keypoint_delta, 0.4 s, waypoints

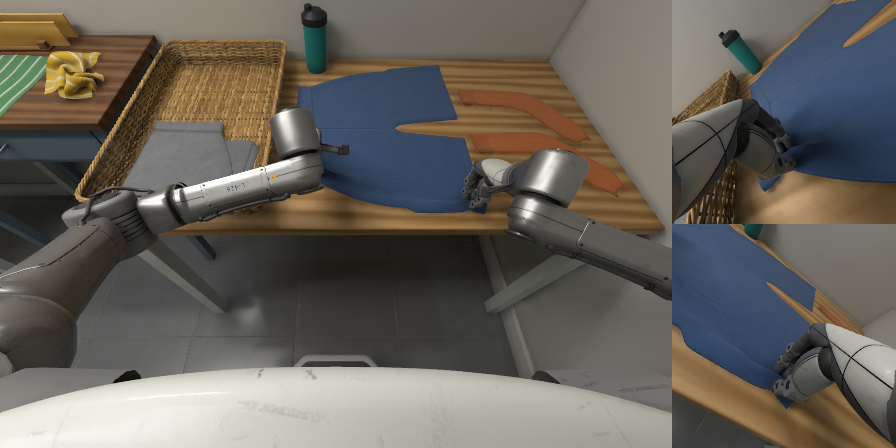R 318 549 409, 0 100 1, 1 -1 100, 9, tips 16 36 135, 26 61 136, 7 61 136, -11 60 131. L -55 549 509, 0 100 1, 0 1 -100, 12, tips 16 -35 134, 25 -64 136, 7 -63 136, -11 -61 132. Base. Head 0 58. Camera 1347, 0 85 53, 100 0 0

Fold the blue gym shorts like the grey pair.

R500503499500499508500500490t501508499i499492499m500491499r500491500 L501504501499499508499500484t501494500i499505499m500507500r500507500 B500500500
